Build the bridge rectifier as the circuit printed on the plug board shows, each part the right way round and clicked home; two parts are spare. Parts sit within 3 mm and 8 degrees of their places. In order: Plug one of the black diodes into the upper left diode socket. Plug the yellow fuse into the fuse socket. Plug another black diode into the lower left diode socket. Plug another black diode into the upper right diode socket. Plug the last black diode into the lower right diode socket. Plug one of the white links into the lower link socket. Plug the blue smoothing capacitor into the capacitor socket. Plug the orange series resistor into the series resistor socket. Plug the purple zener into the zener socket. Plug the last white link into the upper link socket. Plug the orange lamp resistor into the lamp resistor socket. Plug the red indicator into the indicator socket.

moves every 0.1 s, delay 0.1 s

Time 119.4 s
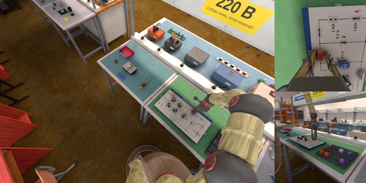C564 R632751327500600500429500429032e598595279

R500493499
R500485499
R501474497
R503467491500500500508
R508470481
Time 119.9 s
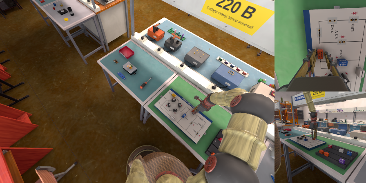C564 R631746327500600500429500429032e597591277

R513479469
R518489457
R522494450
R523498446
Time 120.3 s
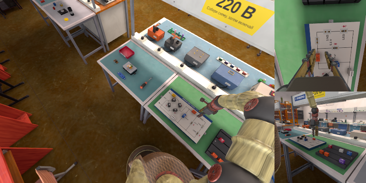C564 R637737316500600500429500429039e599582269

R524498445
R523499445
R523498445500501499500
R523498445
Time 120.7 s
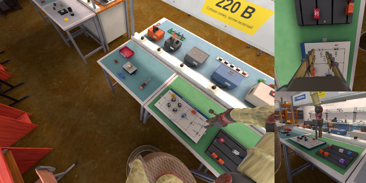C564 R647737294500600500429500429040e606578257

R523498445
R524499446499500500500
R524499446
R524499446
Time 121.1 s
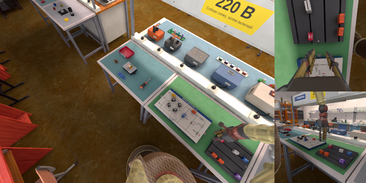C564 R657737272500600501429501430040e614576244

R524498446
R524498445
R524498446
R524499446
